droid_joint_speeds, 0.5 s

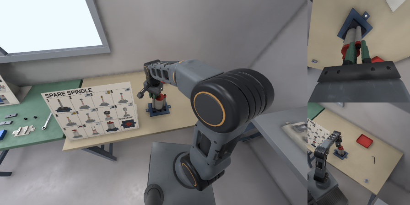R joints -31 11 109 0 60 56, 406 210 156, 0 0 -100, 41 91 0, 15. Torso joints 465. Base. Head 5 54. Camera 13 173 633, 58 5 -81, 9 -100 0

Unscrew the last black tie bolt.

[0.00, 0.00, -0.01, 0.00, 0.01, 0.60, 1.00, 0.000, 0.000, 0.000, 0.000, 0.00, 0.00]
